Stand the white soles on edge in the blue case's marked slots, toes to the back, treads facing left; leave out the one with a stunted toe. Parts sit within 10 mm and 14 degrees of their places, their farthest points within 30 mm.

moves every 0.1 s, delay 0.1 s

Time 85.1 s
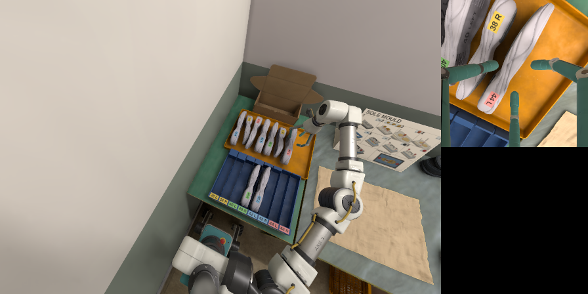C565 R613695356498599510592506461058t500465700i531518699m469518700e603639261

hold
hold
R497504499500500499500
R496510500
R496518500
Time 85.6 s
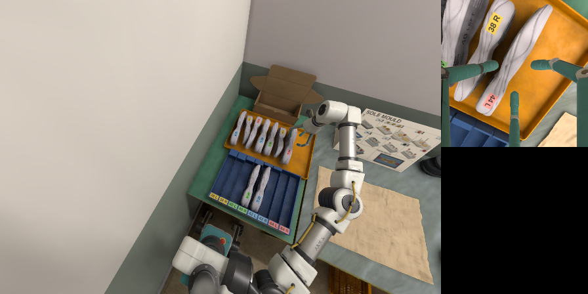C565 R613696357499599511592505461058t500465700i531518699m469518700e604640261

R497523500
R498522499
R499518499
hold
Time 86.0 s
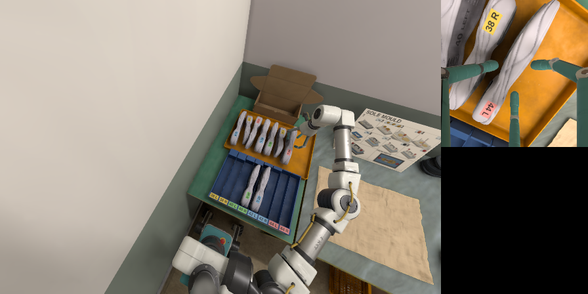C565 R613703357499599511592505461058t500465700i531518699m469518700e605644260

hold
hold
hold
R498500499t500503500i498499500m503498500
R497501499t500508500i493496500m508495500
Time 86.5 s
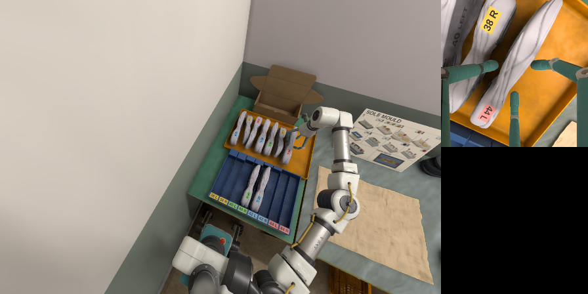C565 R613704357499599511592505461057t500465700i530518699m470518700e605644260

R496502500t500512500i490494500m511494500
R496501500t500512500i490494500m511494500
Rt500499500i496498500m505497500
R497499500t500497499i496497500m504496499
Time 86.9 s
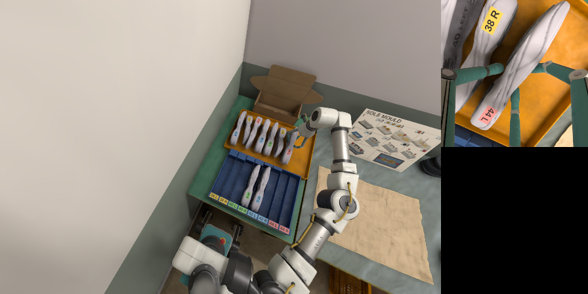C565 R612705357499599511592505461037t500474700i521513700m480513700e605645260

Rt500502499i500499500m502498499
Rt500512498i491495498m510494497
Rt500519496i483490494m518489493
R499497499t500523493i477486490m524484489
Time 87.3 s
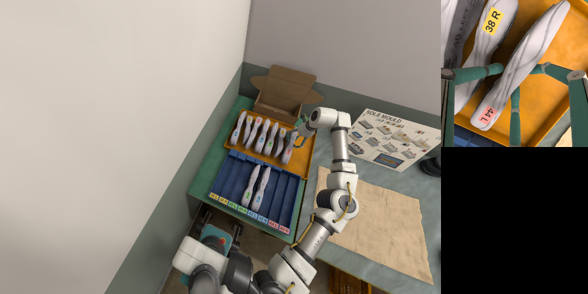C565 R612705357499599511592505461029t500475699i515512699m485512699e605645260

R499491499i481486491m521484490
R499482498501500501500t500522493i485487493m517485492
R499466498502499503500
R499452495502499504500i487486494m513485494
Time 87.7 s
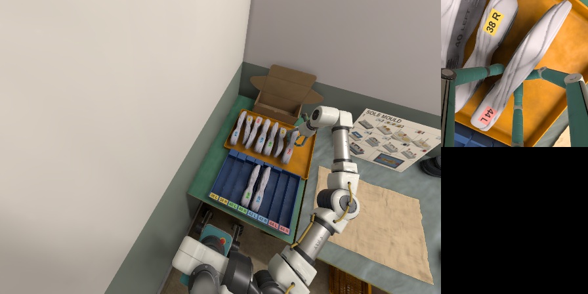C565 R612701357498599512592506461022t500476699i509511696m494512696e605643260

R496440488502499504500
R490436480501500503500
R484441466501500502500
R479450455
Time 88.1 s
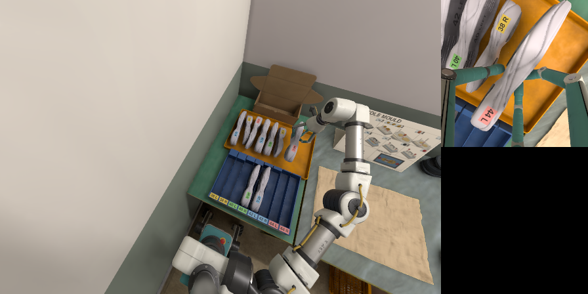C565 R610682352494599514592511462021t500476699i509511697m494511696e607635256

R476464444m511484493
R474477437e533498452
R473488433e532503450
R473495431e530506448
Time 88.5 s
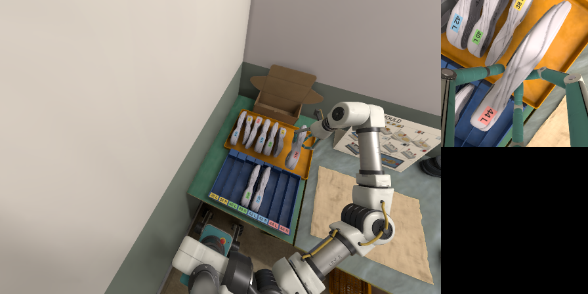C565 R603673334495599514592511462021t500476699i509511697m494511696e618633241

R474498430499499501500
R474499430
R474499430
R474499430
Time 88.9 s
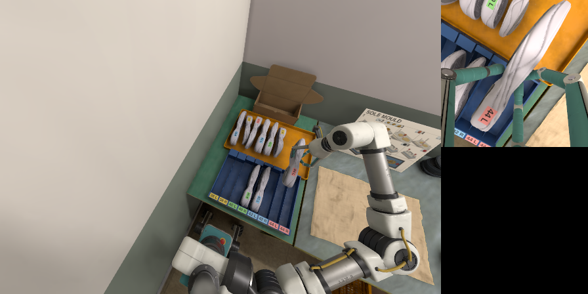C565 R594672311494599515592511463021t500476699i508511696m494511696e625635223

R474499430
R475500431m510483494e512508451
R477500437499499501500e509506455
R479503446e507506459
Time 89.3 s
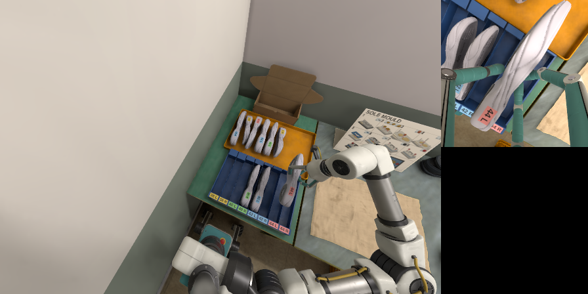C565 R587673290494599515592511463021t500476699i507511696m494511696e630638209

R485514462
R491526478m512485494
R495529490
R497526496
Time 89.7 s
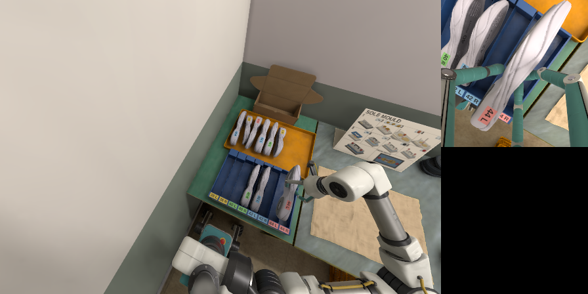C565 R583679280493599514592511463021t500476699i507511696m494511697e631641200

R498516499
hold
hold
hold
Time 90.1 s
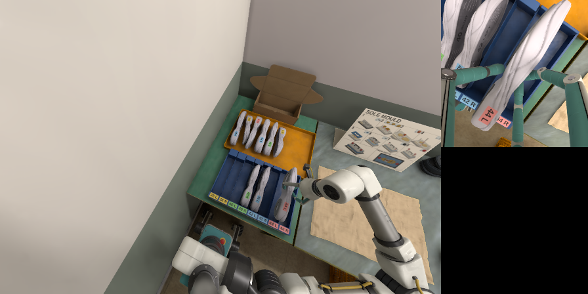C565 R583684280493599514592511463021t500476699i507511696m495511697e631643199

hold
R499503500499500499500
R498510500499499498500
R498520500
R498529500499499498500
R499536500499500499500
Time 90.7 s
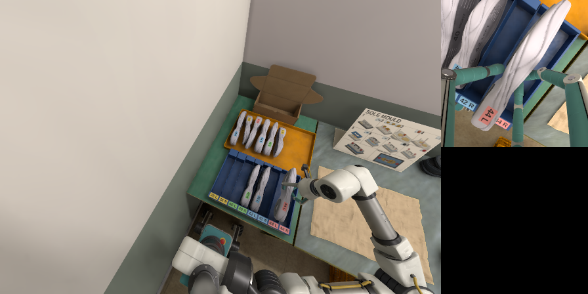C565 R583688280495599513593510464021t500476699i507511696m495511697e632644199

R498539500
R499535500
R499529499
R499520499e500505493
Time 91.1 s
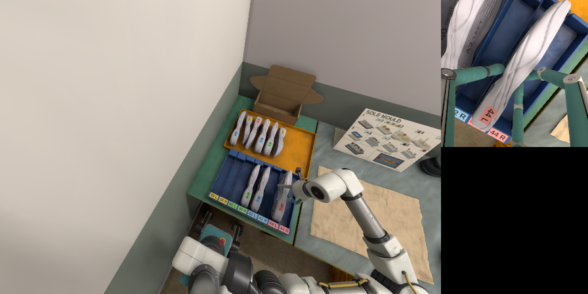C565 R583700280495599512593509464021t500476699i507511696m495511697e632649198

R499513499
R498507500
hold
hold
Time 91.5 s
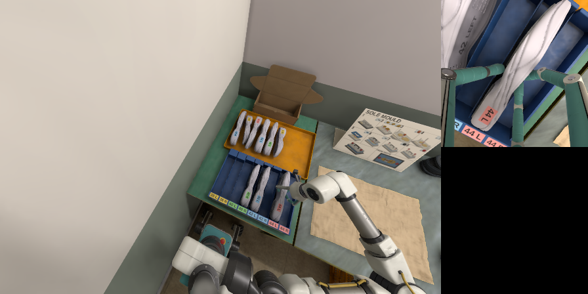C565 R583705280495599512593509464021t500476699i507511696m495511697e632649197

hold
R499498499t500516496i491490496m509489495
Rt500506499i497497499m503496499
R499497499t500499500i501500500m499500500
Rt500499500i501501500m499501500
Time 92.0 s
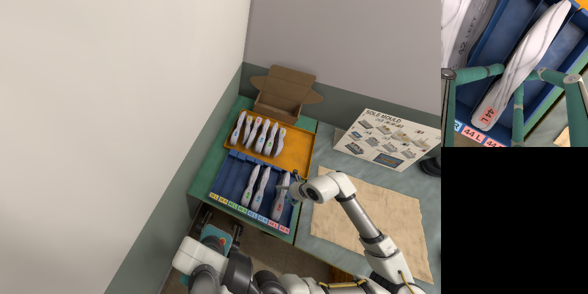C565 R583705280495599512593509464022t500475699i507512697m494512697e632649197

R499497499t500498500i502501500m498501500
R500497499t500498500i502501500m498501500
R502497498t500495500i508503501m492502501
R503496498t500489500i516505502m481505502
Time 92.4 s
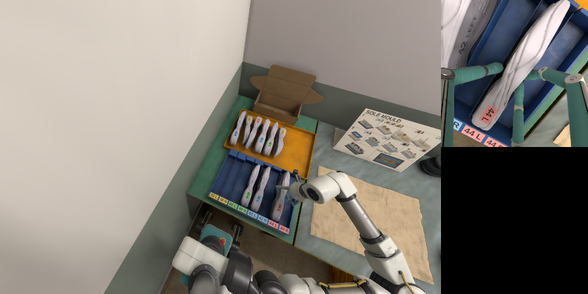C565 R583705280495599512593509464027t500472700i510513697m492513697e632649197

R502491498t500491500i517505502m481505502
R500484499t500496500i513503502m486503502
R499472500500501500500t500502500i507501501m493501501
R499464503500504500500t500502500
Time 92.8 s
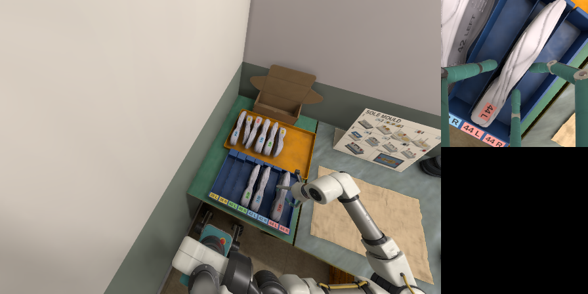C565 R584702279495599512593509464056t500463700i528518699m472518699e632648197

R500466512499513500500
R500474523499525500500
R502485537498540500500i501500500e495486537
R503492548498553501500
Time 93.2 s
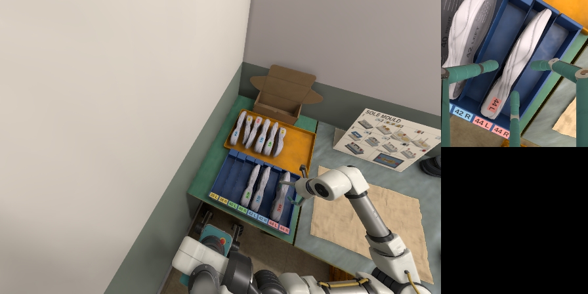C565 R585692284497599512585509449057t500465700i530518700m470518700e631644205

R504496555498561501500
R504498558498565502500
R505499560498567502500
R505499560499567502500m499500500
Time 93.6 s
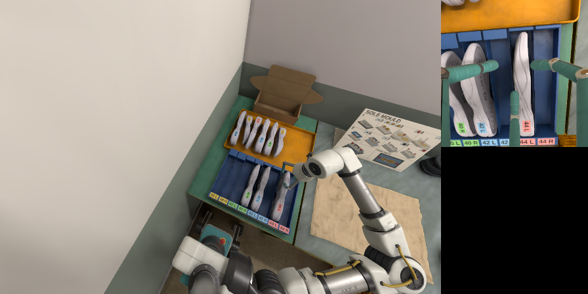C565 R587691301502600509535508407058t500465700i530518699m470518700e627640222

R505499560500568502500e479491550
R505499559501567502500e477491548
R506499559502568502500e475492547
R506499559502567502500e472495548
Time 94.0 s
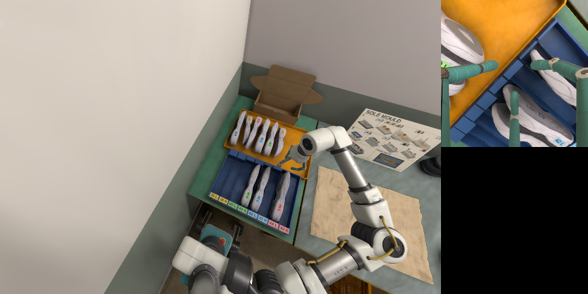C565 R590691320504600505462506408058t500465700i530518699m469518700e620637239

R506499560503567502500e469495548
R505498560503567502500
R505499559503567501500
R505501557504565500500
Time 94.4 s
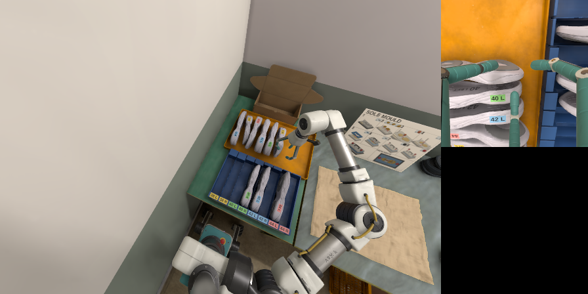C565 R592691340504600503409505459058t500465700i530518699m469518700e609635254

R504508551503559500500
R504513542503549499500
R502515530503535499500
R501514518502522499500
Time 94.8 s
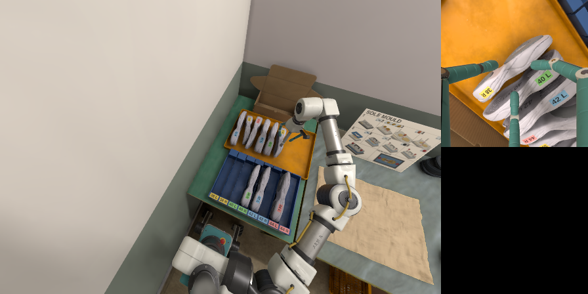C565 R594694356506600502403505522058t500465700i530518699m469518700e596636267

R500508508502511499500
R500503503501505500500
hold
hold
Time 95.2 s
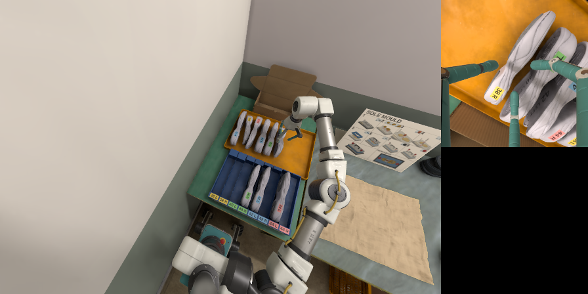C565 R595697359507600503407505536058t500465700i530518699m469518700e595637268

R498499499
hold
hold
R498505499
R497512500
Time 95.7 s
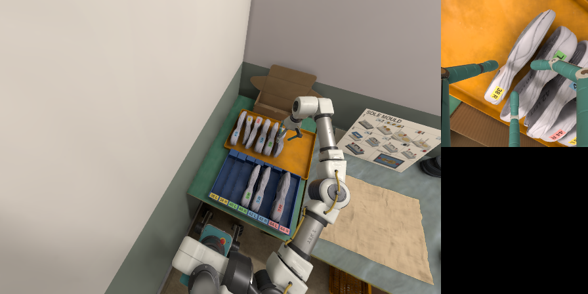C565 R595697359506600503407505536058t500465700i530518699m469518700e595637268

R497520500
R498525500500499499500
R498525499
R499522499
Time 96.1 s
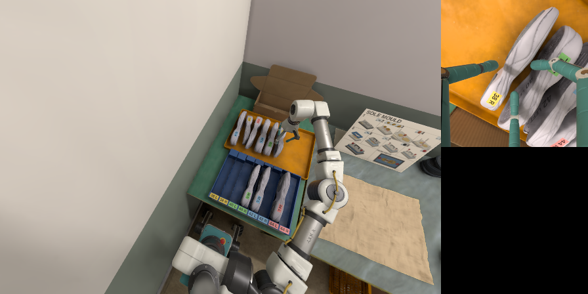C565 R594705360507600503406506535058t500465700i530518699m469518700e596641268

R499516498
R499511499
R499505499
hold
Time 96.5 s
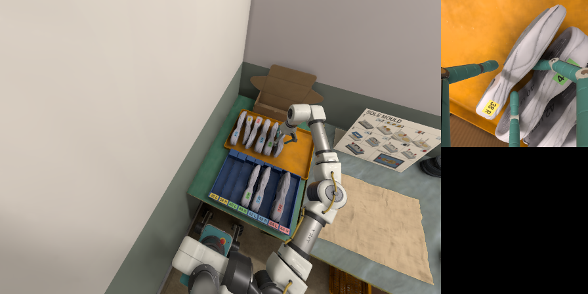C565 R594710359507600503406506535058t500465700i530518699m469518700e596643268

hold
hold
R499500499t500503500i498498500m503498500
R499501499t500508500i493496500m507496500
R500501498t500512500i490494500m511494500
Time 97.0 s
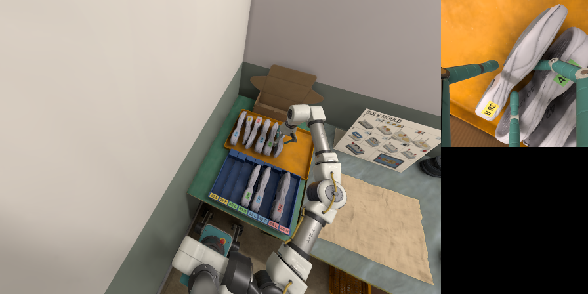C565 R594710359507600503406506535052t500468700i528516700m472516700e597644268

R500501498t500512500i490494500m511494500
Rt500501499i498499499m502499499
Rt500506497i492495497m508494496
Rt500513495i484490493m516489493
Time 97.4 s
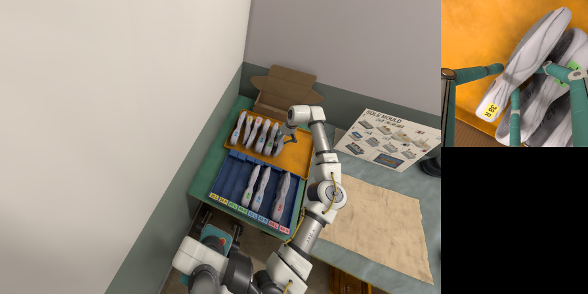C565 R595711359507600503406506535037t500474699i521512699m480513699e597644268

Rt500517494i480488492m520487492
Rt500520495i481487493m519487493
R499497499t500520495
R499492499
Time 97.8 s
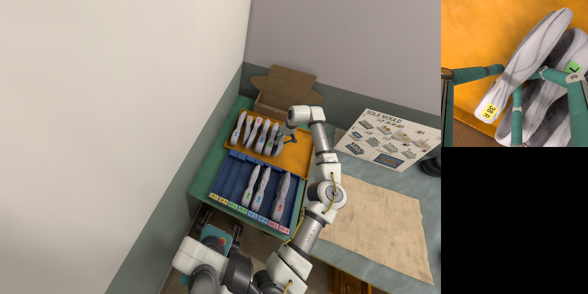C565 R595711359507600503406506535022t500476698i508511695m492511696e597644267

R499483499500501499500
R498467499500501498500
R497452498499500497500
R494440493499500496500
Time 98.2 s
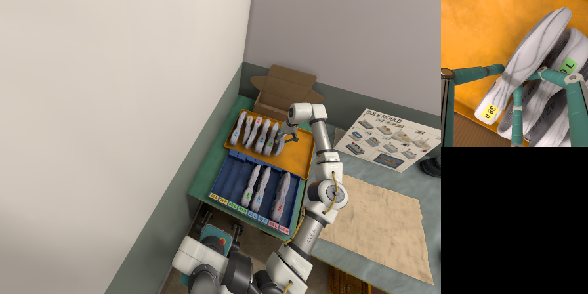C565 R595703359509600503407507535022t500476698i508511696m492511696e595640268

R491435486
R485439475499499498500i490487495m509487495
R480447466500496499500
R470463459500486499500
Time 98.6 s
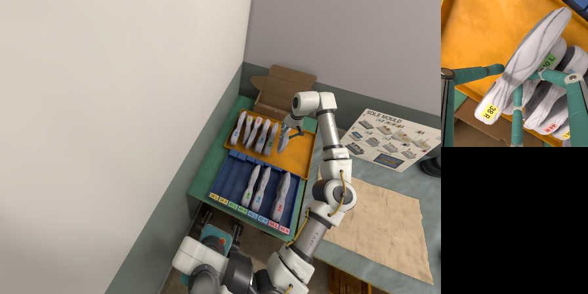C565 R592684353511599502407510534022t500476698i508511696m492511696e597630265

R462478456500473499500
R453490457499457500500
R449496460499445500500
R447498464499437500500
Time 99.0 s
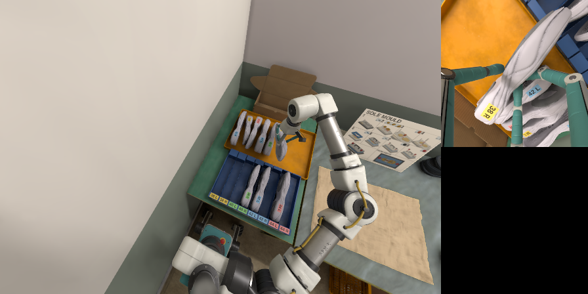C565 R578678340511599507401511496022t500476698i508511696m492511696e605628256

R447499466499434500500
R448499468499433500500
R448499468499432500500e508507493
R449499468499432500500
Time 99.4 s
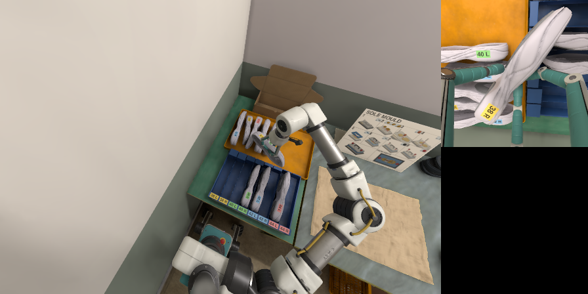C565 R561678330504599512430511429022t500476698i508511696m492511696e609630252

R449498468499432500500i491486495m509487496
R449498469499432500500
R449499469499432500500
R449499470499432500500
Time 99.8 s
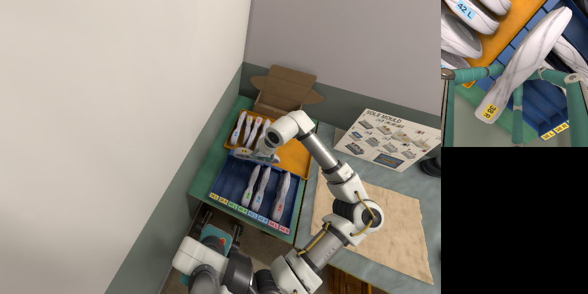C565 R545678320496599511498511401022t500475699i508511696m492511696e609632253

R449499470499432500500
R449499471499433501500e488508516
R450499472500435501500e486496514
R456500475500444501500e486495513
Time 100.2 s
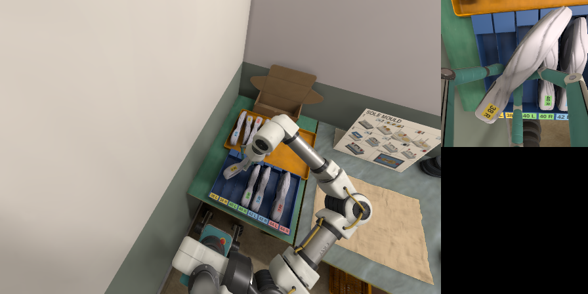C565 R528678310490599504567510426022t500475699i508511696m492511696e604634259

R464503479500454500500e488500512
R476514486499469500500m508486495e493511510
R486525492499482500500e499518506
R494529496e503519502
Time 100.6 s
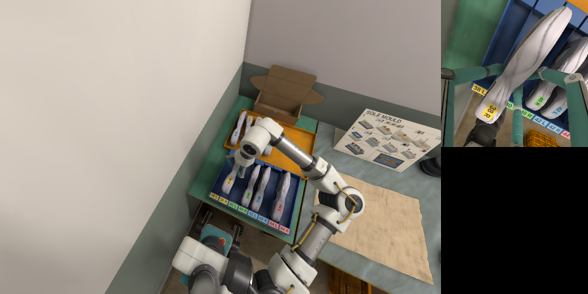C565 R519682305489599499591510460022t500475699i508511696m492511696e601635263

R497525498500497501500
R499515499
hold
Rt500520494i491485494
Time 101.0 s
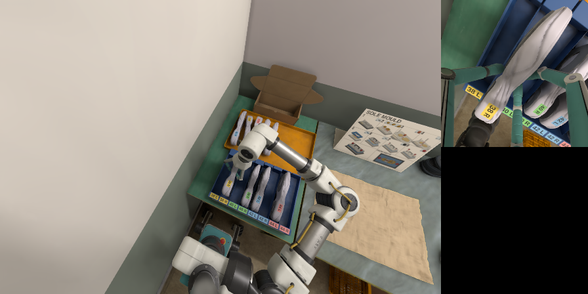C565 R519689304488599499592511463022t500475699i508511696m492511696e602639263

hold
hold
R499504499500500499500
R499510499
R499521499
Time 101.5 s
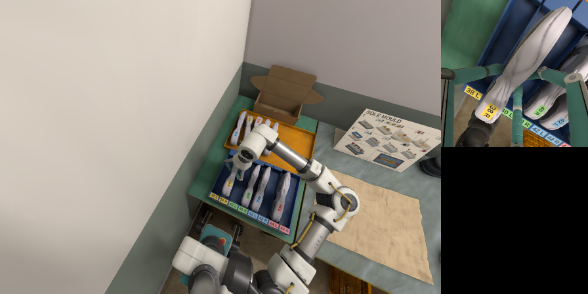C565 R519690304489599499592510463022t500475699i508510696m492511696e602640263

R499530499
R499538499
R499540499
R499536499
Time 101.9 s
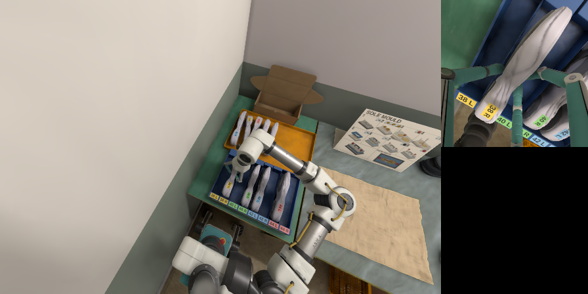C565 R519702304489599499592510463022t500475699i508510696m492511696e603646263

R499529499i492484494m507486495
R499521499500499500500
R499514499
hold
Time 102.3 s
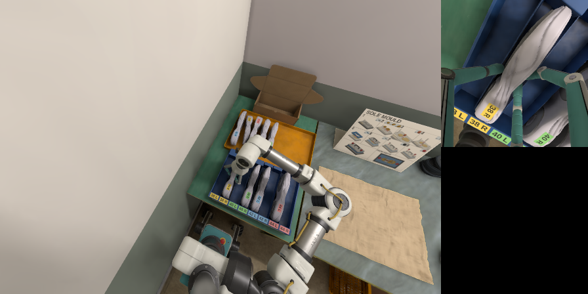C565 R519710304489599499592510463022t500475699i508510696m492511696e604651262

R499503500
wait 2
R498499500t500515496i493490497m506491497
Rt500505499i498496499m502496499
R498498500t500499500i501500500m499500500
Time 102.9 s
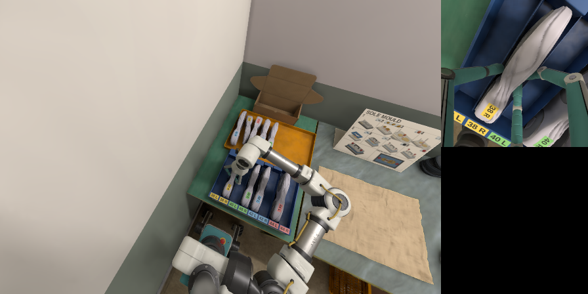C565 R519711304489599499593510464022t500475699i508510696m492511696e604651263

Rt500499500i501501500m499500500
R500498499t500499500i502501500m498501500
R501498498t500498500i502501500m498501500
R502498498t500494500i509503501m492503501
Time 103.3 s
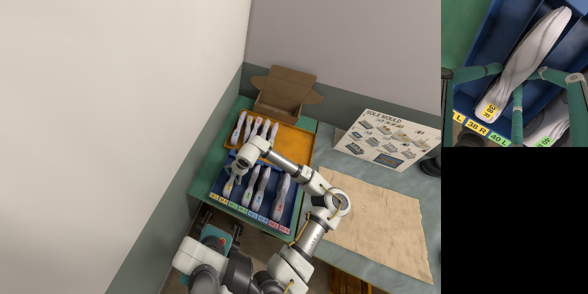C565 R519710304489599498593510464026t500472699i510512696m491512696e604651262

R502496498t500489500i516506502m482506502
R501491498t500492501i516505503m483505503
R500483499t500497500i512503502m488503502
R499469499t500502500m495501501
